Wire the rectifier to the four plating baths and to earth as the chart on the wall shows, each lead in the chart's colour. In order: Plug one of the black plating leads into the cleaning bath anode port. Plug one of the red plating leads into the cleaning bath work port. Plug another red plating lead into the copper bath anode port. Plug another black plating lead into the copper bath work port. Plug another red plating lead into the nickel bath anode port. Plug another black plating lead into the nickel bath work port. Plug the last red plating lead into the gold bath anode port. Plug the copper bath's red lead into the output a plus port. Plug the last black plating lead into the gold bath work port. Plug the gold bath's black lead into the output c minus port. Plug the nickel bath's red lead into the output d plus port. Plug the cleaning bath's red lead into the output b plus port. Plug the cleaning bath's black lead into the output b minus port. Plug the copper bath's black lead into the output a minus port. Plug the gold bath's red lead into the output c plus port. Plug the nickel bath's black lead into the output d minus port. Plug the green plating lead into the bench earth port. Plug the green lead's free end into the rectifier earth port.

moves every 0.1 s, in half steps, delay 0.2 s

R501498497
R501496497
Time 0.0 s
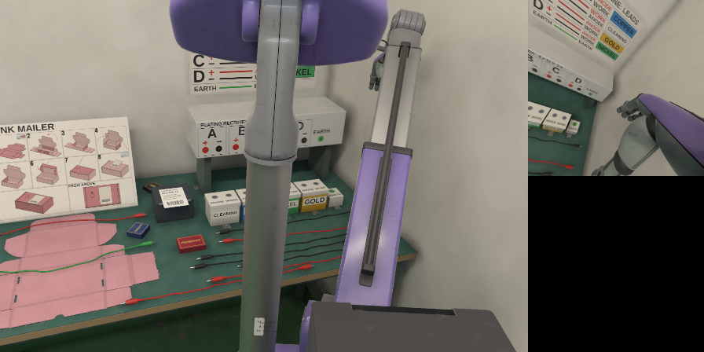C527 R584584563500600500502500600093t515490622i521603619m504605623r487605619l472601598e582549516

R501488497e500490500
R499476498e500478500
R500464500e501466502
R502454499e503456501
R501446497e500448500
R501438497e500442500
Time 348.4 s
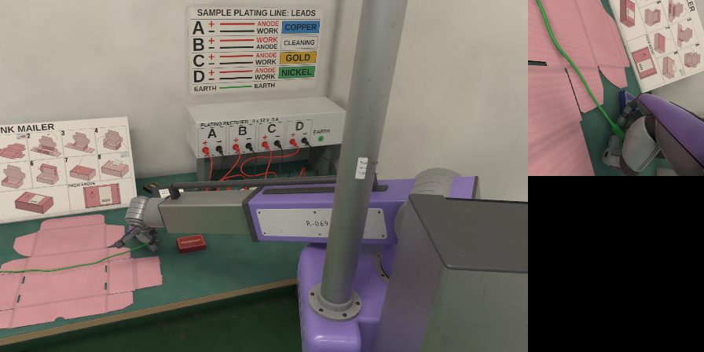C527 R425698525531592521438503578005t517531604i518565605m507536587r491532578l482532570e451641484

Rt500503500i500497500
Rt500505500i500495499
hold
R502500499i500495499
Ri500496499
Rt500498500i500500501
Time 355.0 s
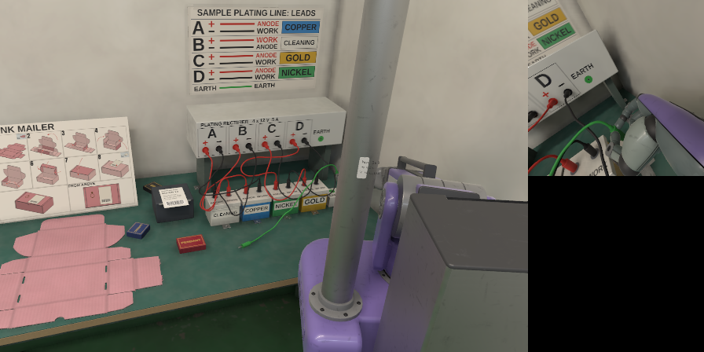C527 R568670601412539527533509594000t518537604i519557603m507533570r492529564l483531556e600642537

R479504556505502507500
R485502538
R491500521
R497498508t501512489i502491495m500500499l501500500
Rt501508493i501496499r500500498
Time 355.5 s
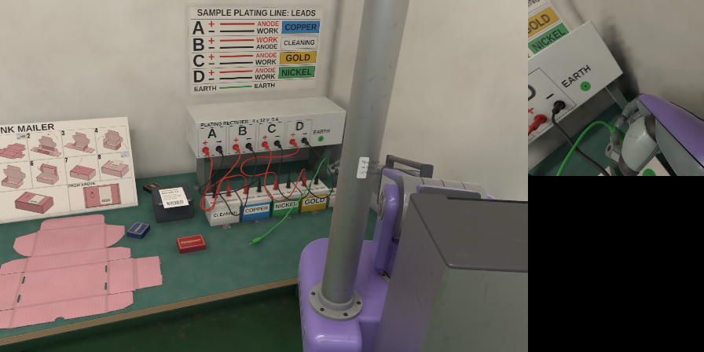C527 R564671614411534529534508594000t518537604i519557604m507533570r492529564l483531556e597646549

hold
Ri500495498
Ri501493496
hold
hold
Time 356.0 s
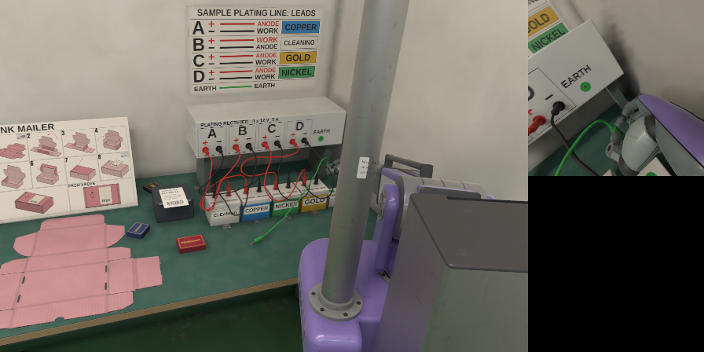C527 R564671614411534529534508594000t518538603i519559605m507532570r492529564l483531556e597646549

hold
hold
hold
R501498497
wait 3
R504504488500500504500
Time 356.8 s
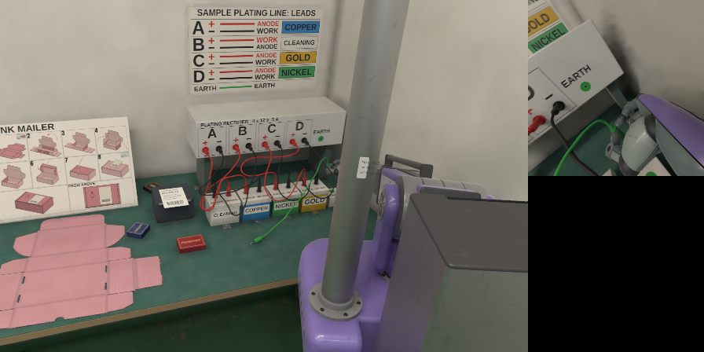C527 R564671614411534529534508594000t518537603i519559605m507532570r492529564l483531556e597646549

R510508475500502506500
R516516457499504509500
R519520445499506509500t501507495l500500501
R518526448499506509500
R513524463500504506500
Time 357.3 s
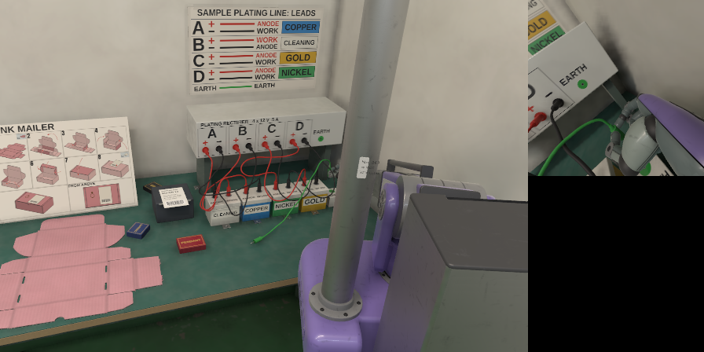C527 R566675607410530532536510593000t518537603i519559605m507532570r492529564l483531556e599650542

R507522480
R503514492
R501508497
hold
hold
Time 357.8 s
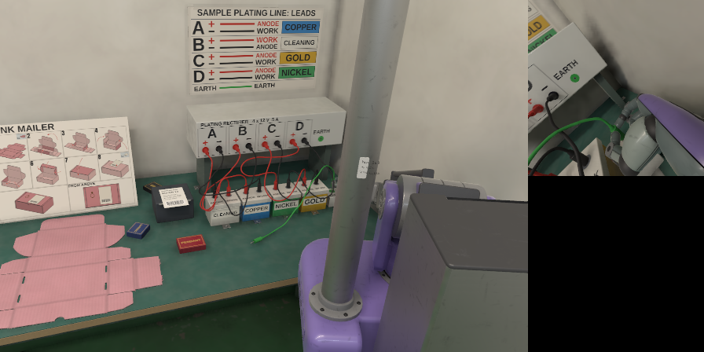C527 R568679602410527533537511592000t518537603i519559605m507532570r492529564l483531556e600654537

hold
R502502499
R502504499
R500508500
R499510498
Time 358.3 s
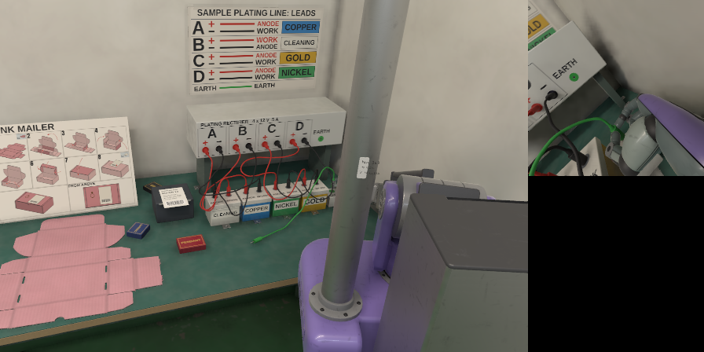C527 R568680602410527533537511592000t518537603i519559605m507532570r492529564l483531556e600655537

R499510498
R501506497
Ri501492496
Rt501509494i501490495
Rt501511493i501489493
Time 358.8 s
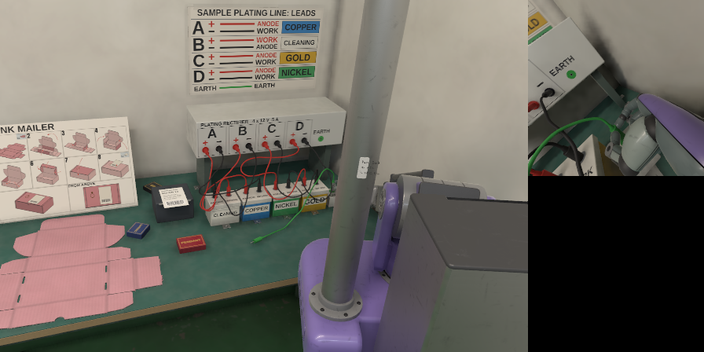C527 R568682602410527533537511592000t518537603i520559604m507532570r492529564l483531556e600657537

Rt501512492i502488492
Rt502514490i503486491
R499502498t502515489i503485490
R500504500
R500506500
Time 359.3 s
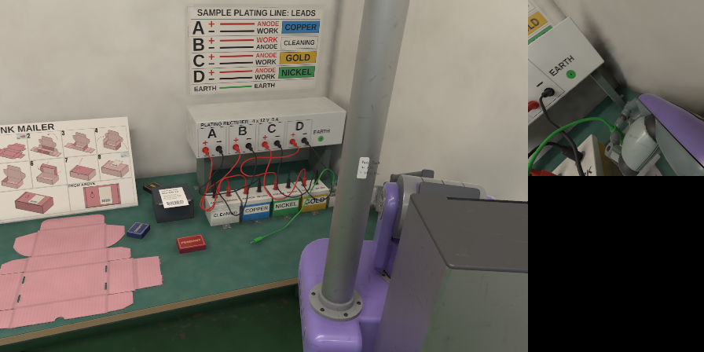C527 R568682602410527533537511592000t518537603i520558604m507532570r492529563l483531556e600657537

R499506498
hold
hold
hold
R497504499499500503500
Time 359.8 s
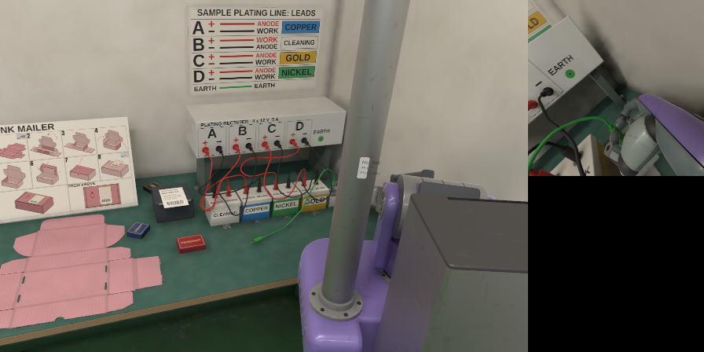C527 R568682602410528533537511592000t519537604i520558604m507532570r492529563l483531556e600657537

R497506499
hold
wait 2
R497508499
R497510499
hold
